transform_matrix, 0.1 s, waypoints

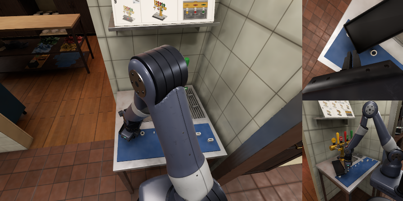R 394 204 65, 9 13 -99, 80 -60 -1, 6. Base. Head -8 47. Camera 19 144 756, 67 -9 -74, -13 -99 0
matrix: 0.593 0.800 0.091 0.394 0.789 -0.599 0.133 0.204 0.161 -0.007 -0.987 0.065; gripper: 0.006
base: 0.000 0.000 0.000
head: -0.132 0.827

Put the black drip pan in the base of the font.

matrix: 0.468 0.883 0.033 0.406 0.872 -0.468 0.147 0.204 0.145 -0.040 -0.989 0.076; gripper: 0.030
head: -0.129 0.826
